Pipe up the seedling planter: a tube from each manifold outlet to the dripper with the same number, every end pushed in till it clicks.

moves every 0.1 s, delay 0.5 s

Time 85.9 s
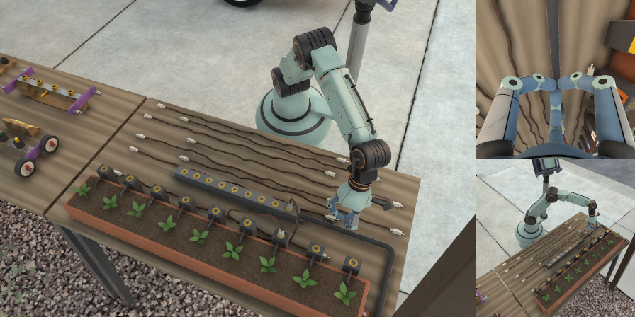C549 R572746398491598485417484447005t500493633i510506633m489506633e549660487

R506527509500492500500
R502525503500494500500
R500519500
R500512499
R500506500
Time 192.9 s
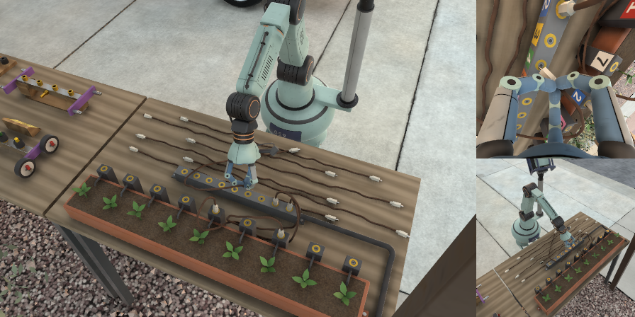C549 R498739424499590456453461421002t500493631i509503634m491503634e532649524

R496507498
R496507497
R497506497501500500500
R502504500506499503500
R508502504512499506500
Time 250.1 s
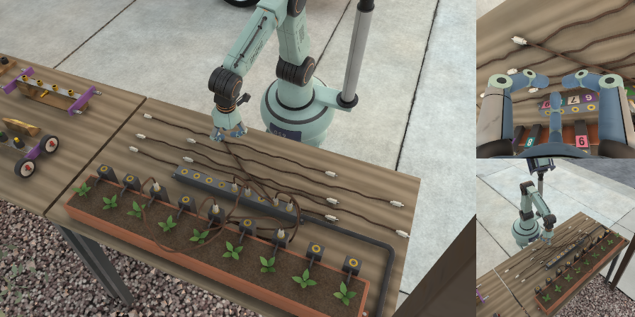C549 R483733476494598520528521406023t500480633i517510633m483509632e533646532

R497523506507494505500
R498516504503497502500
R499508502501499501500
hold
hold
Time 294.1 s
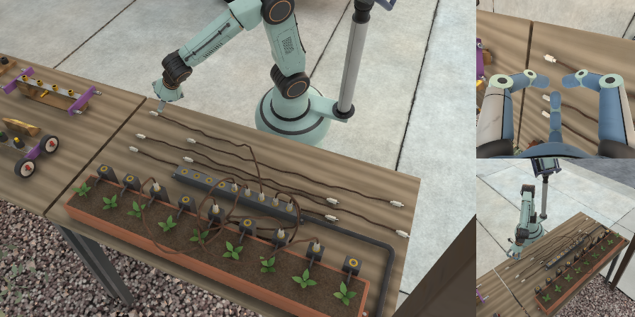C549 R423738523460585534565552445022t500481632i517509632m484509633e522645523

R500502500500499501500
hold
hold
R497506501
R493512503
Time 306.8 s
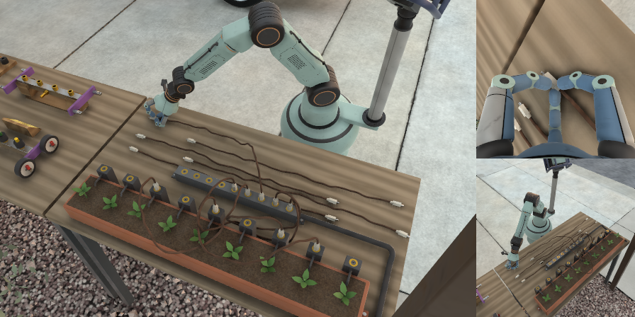C549 R412762525444582512580558482011t500485631i511505633m488506633e517659514

R500485500
R500491500
Rt500504499i491496494
hold
hold
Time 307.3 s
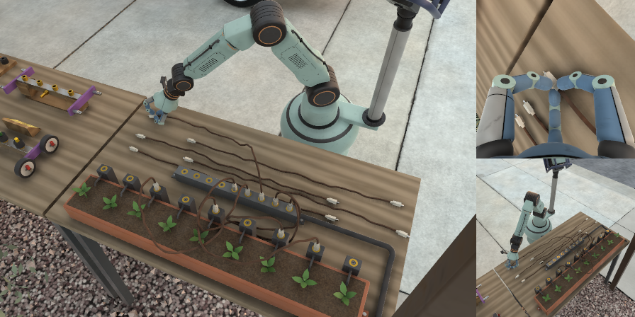C549 R412758525444582512580558482010t500486631i510505632m488505633e518658515

hold
R501499500
R502492499500501499500
R505484497500503498500
R512476491499507495500
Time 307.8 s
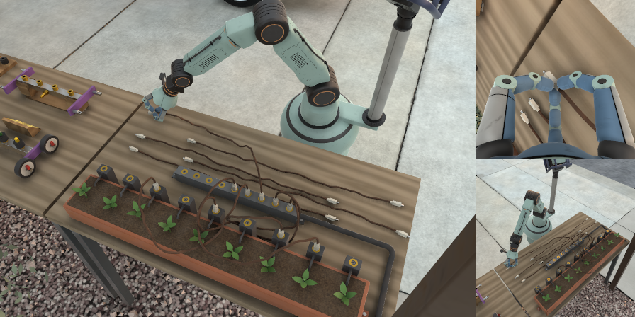C549 R412755525444582512580557482008t500488630i511505633m489505633e520657515

R519471486498512492500
R526465481497516490500
R531461478495519488500
R534458476494520487500
R535457475493521486500i491496494m509496494
R535458474491522486500
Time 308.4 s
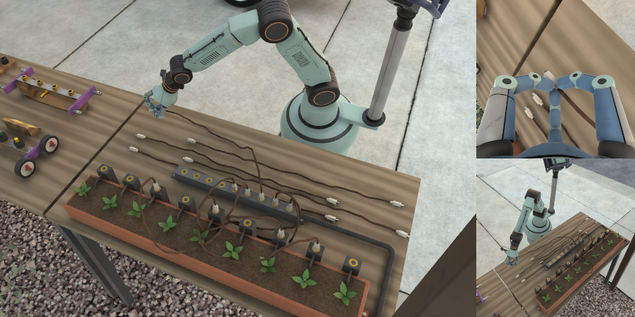C549 R415748523448584515581554477008t500488630i511505633m489506633e524655514

R535459474490522487500t500502500i495498498
R536458472489522488500m505498497
R529467476491517491500t500501503i498500502m502500502
R514484487t500502503i498500502
R503497497m503499501
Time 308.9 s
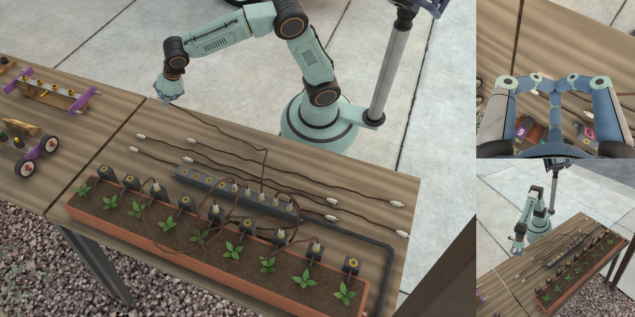C549 R432727511473594519576533444000t500490629i506503630m493503630e533651511

Rt500504501i497499500
R500500500500500500500t500501499i498499498m502499498
Rt500503498i496498497m505498497
R497504502501497501500t500500498i498499497m503499497
R492510506503494502500t500495499i504502499m497502498
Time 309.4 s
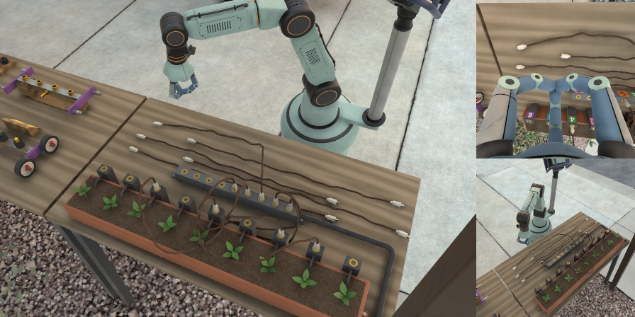C549 R447709498493599509558512419000t500491632i506503632m493504633e537649511

R487518510505489504500t500490500i509505499m491505499
R483524514507484507500t500490501i510506500m490505500
R480528517507480509500
R479529518507479510500t500498500
R478531518507479511500m499501500
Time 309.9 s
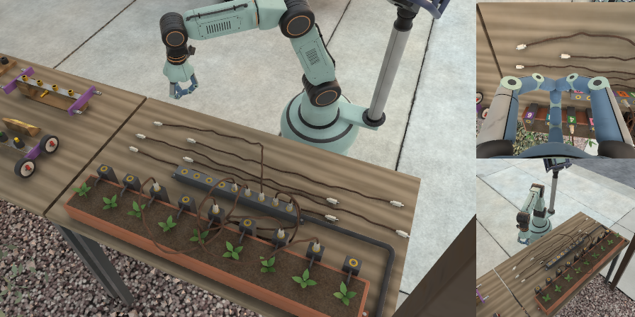C549 R447710499492599509559512420000t500492633i506504633m493504634e536650511

R478533518507478512500
R479535516505477513500
R481536514504478513500
R486533510503481512500
R490530505502484511500
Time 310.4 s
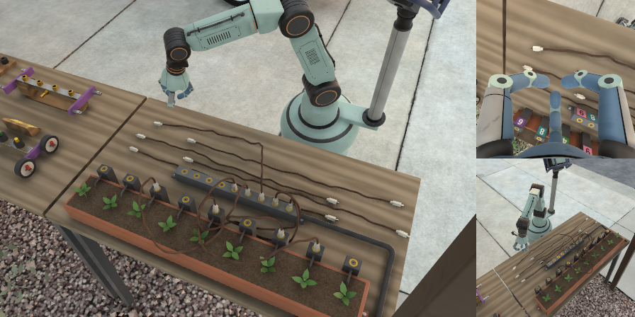C549 R437723507476596516578529444022t500481633i516509632m484509633e536650511

R493525502501488508500
R495519501500494504500
R497511501500498502500
R499504500500499501500
hold
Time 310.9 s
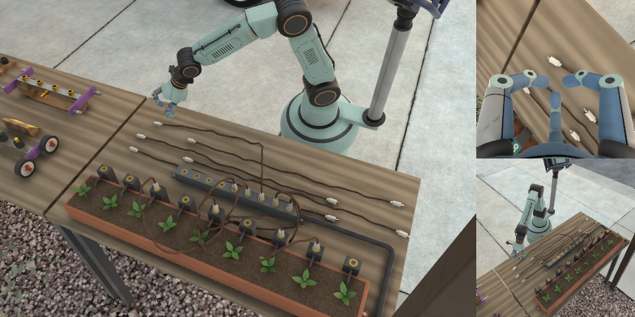C549 R426741515451586511584551481022t500481633i517510633m484509633e535650513

hold
R497506501
R493513501
R489518501500501500500
R488519502
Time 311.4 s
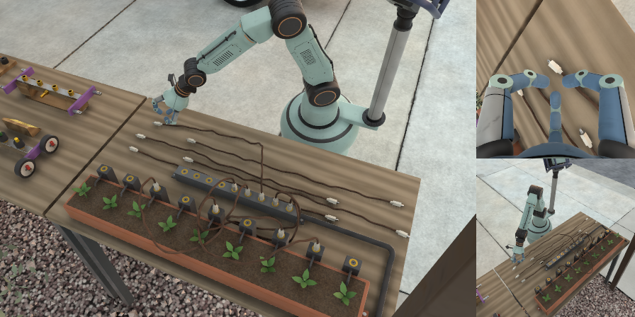C549 R423750516443582506581558491022t500481633i517510633m484509633e532651513

R488518502500501500500
R490516501
R494512500
R498508500
R501505500
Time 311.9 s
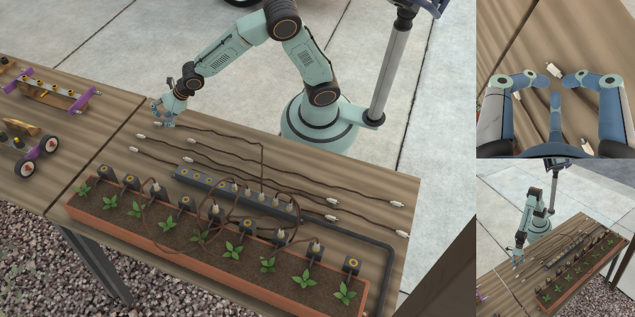C549 R420755516443582506581557491022t500481633i517510633m484509633e527653513

hold
Ri499502501m499503501
R499504501
Ri499503501m499504502
hold
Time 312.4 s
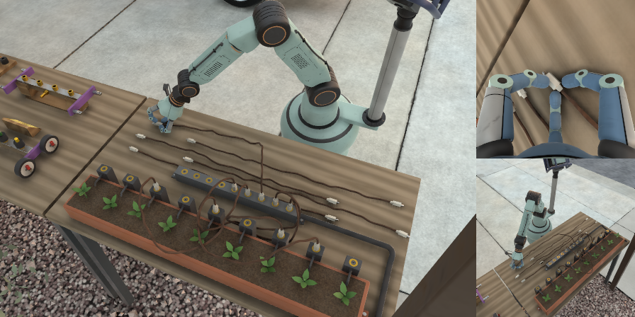C549 R416762517443582507581557490021t500481633i517509632m484508632e521657512

Rt500505500i495500501m504501501
Rm504500501
R500506501t500505500i495499500m505499500
R500506501t500499500i495498500m505498500
Ri499500500m505498500
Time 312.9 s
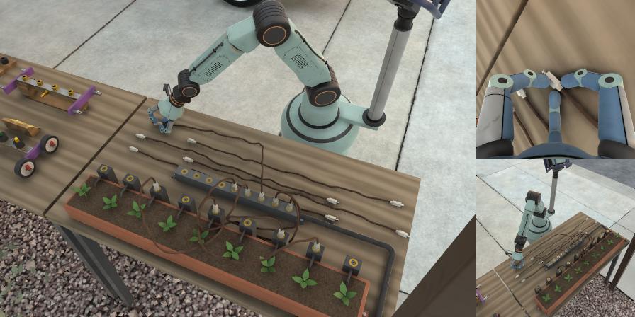C549 R416762517443582507581557490021t500481633i517508632m484507632e520657512

Rm505498500
Ri498501499m501501499
R499501500t500503498i495499497m503500497
R499497500t500504498i494499497m504499497
R499492500i494498497
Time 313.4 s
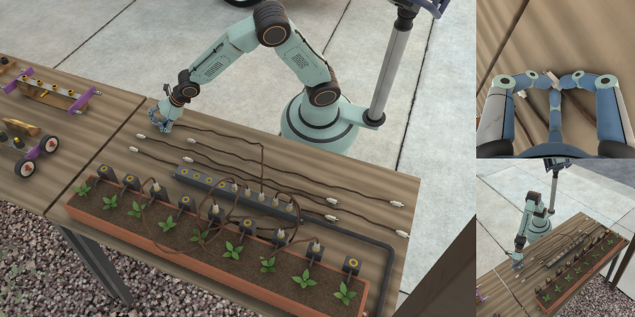C549 R416762517443582507581558490014t500484633i513507633m488506633e521657512

R500487501t500503499m505498496
R500485501t500503499i493497496m507497496
R500485500t500504499i492496495m508497495
R500490499m508496495
Rt500504499i491495494m509496494
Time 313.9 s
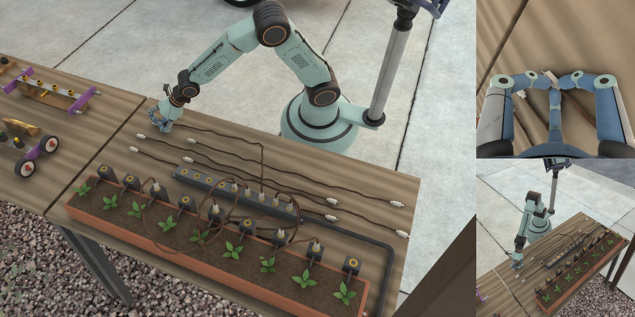C549 R416762517443582507581557490011t500484631i512506632m490505632e521657512

hold
Rt500503499i491496494m508497495
Rt500501500i493497496m506498497
R501499500
R502492499500502499500
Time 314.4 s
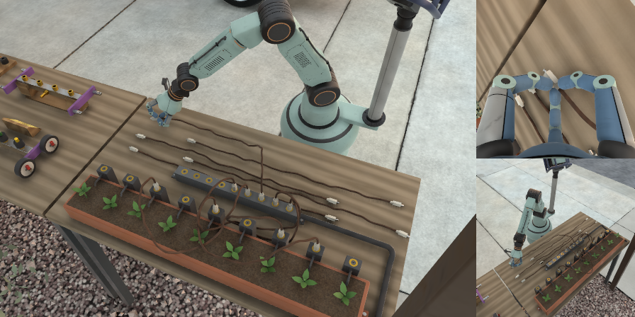C549 R416755517443582507581557490008t500487630i511506633m490505632e524655513

R505485496500504497500t500502499
R513479490499509494500
R521476484498514491500
R526473480497519488500m507498496
R529472478496521486500t500502499i492497495
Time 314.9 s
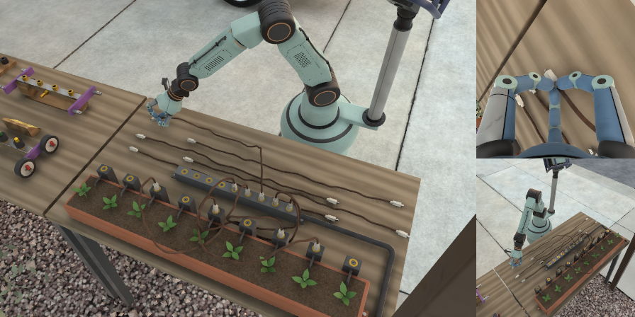C549 R416755517443582507581557490006t500488631i510504633m491504632e524655513

R530472477495522486500t500503499m508497494
R531472477494522487500i491496494
R531473477493522487500m509497494
R533472476491522488500i491497494
R535471474490521489500t500501500
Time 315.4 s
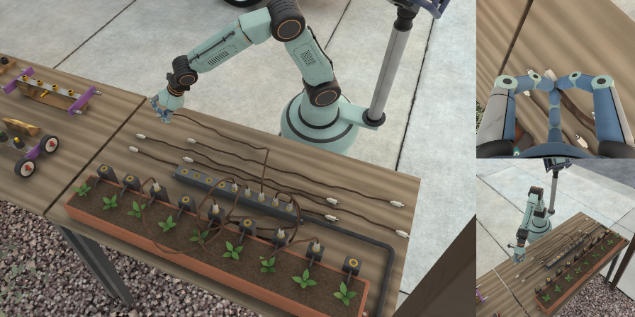C549 R425743510457589514584546471006t500489630i510504633m491504633e531652511

R538469471490521489500
R541468468489520490500
R542469467489519491500
R542469467489517492500
R542469466489515494500
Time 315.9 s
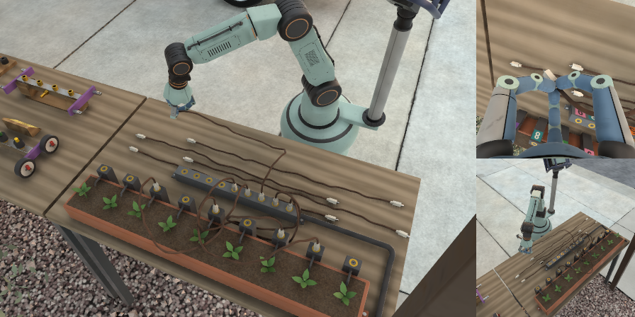C549 R443728497484598514572521433004t500491629i510503633m491502632e535651509

R542470465490514495500
R542470465490513495500
R542471465490512496500
R542472465491511496500
R542472465491510497500
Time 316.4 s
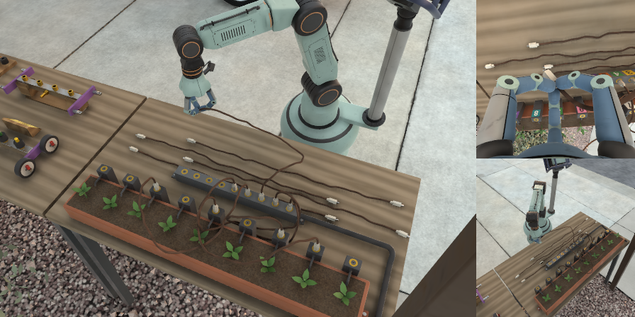C549 R464711479501600497544496410004t500491629i510503633m491502632e545647510

R543471463491510498500
R543471463492509498500
R542471463492509498500
R543472462492508499500
R544472463492507499500
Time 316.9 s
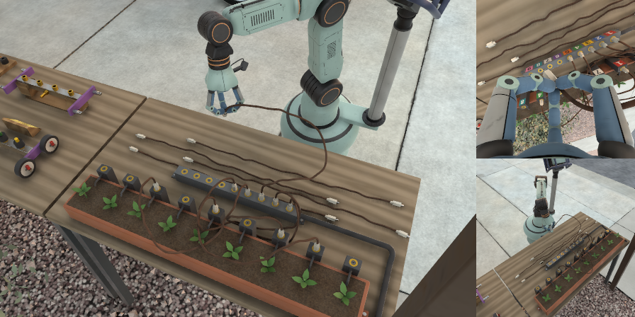C549 R487695459504598479521478405004t500491629i510503633m491502632e560643514

R542472463492507499500
R543473461492507499500
R543475460493507499500
R544476460493507499500
R544478459493507500500
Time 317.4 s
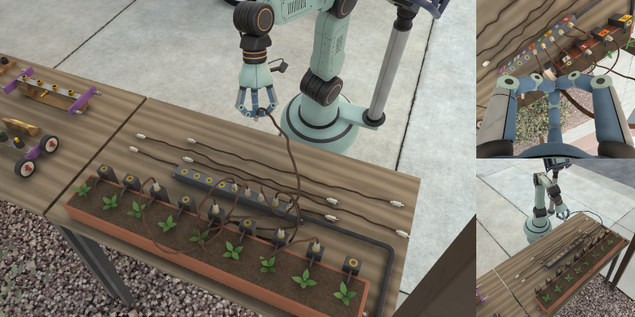C549 R510679438501594465504465406003t500491629i510503633m491502632e567641521

R544480459493506500500
R544484457493506499500
R545489456494506499500
R544496455495505499500
R541504454496505498500
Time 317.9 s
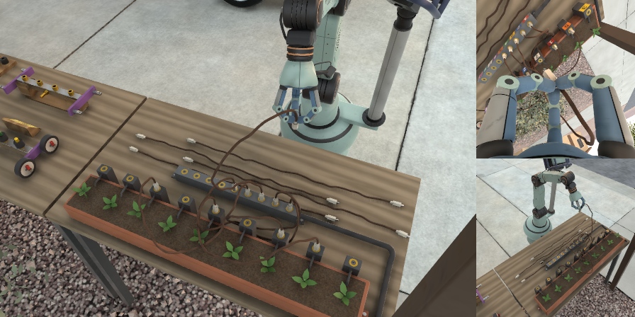C549 R532665416495589454491454412003t500491629i510503633m491502632e564642520

R535518455497503497500
R528532459499501496500
R516544468502500495500
R505554475503498494500
R499559480504497494500
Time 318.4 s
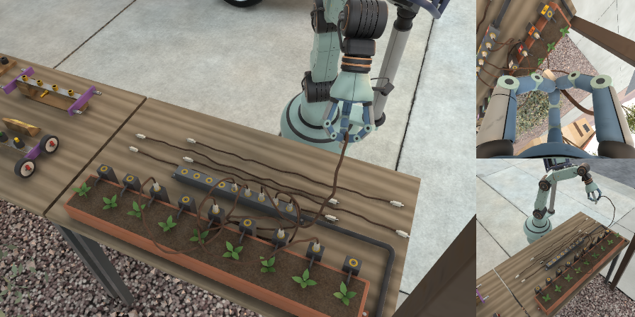C549 R555657392489584447480445419003t500491629i510503633m491502633e563646501

R497559484505496494500
R497559484505496494500
R497558484505497494500
R497554486504498495500
R497546488503498496500
